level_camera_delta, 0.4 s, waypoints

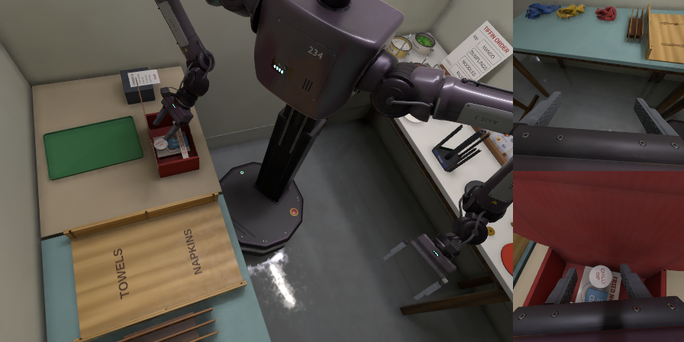R -193 946 656, -54 74 -40, -60 0 80, 64. L 527 831 159, -66 59 -47, -50 12 86, 110. Base. Camera 1077, 13 87 48, 99 -15 0

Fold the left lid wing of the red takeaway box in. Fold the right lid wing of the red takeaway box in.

R501500502 L500500500500500500500 B500500499
